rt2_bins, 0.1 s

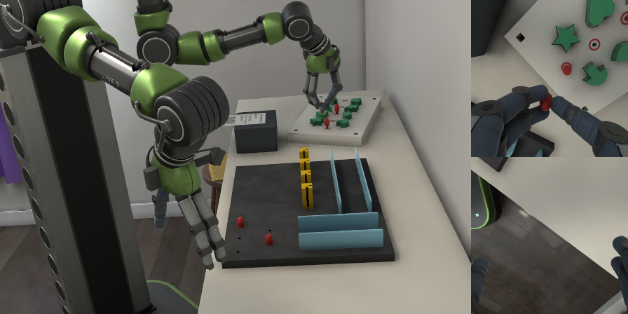R 665 -124 174, 0 0 -100, 100 0 0, 126, tips 0 -75 146, 12 74 147, -12 74 147. L 331 534 115, -2 -4 -100, 31 95 -4, 1, tips 0 9 145, 12 -10 147, -12 -7 146. Base. Camera 1334 -499 656, -73 53 -42, 63 77 -11

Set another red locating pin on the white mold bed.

0 128 128 128 128 128 128 0 128 128 128 128 128 128 128 128 128 122 141 119 127 128 131 255 128 128 128 128 128 128 128 128 128 128 128 128
